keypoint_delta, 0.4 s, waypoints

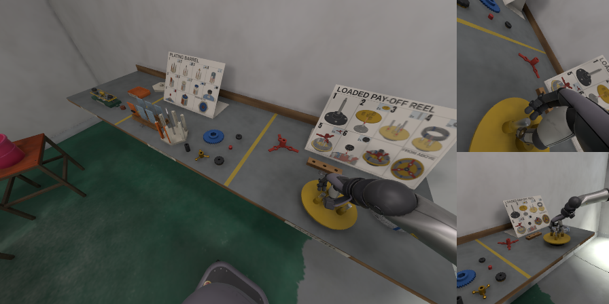R 305 451 228, 1 100 0, 11 0 99, 22, tips 13 22 104, 20 57 105, 5 57 105, -8 34 55. Base. Head 32 48. Camera 549, 0 74 67, 100 0 0

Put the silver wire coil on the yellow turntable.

R537446557493501501508501497t500500500i500501501m500500501r500500500 B500500500
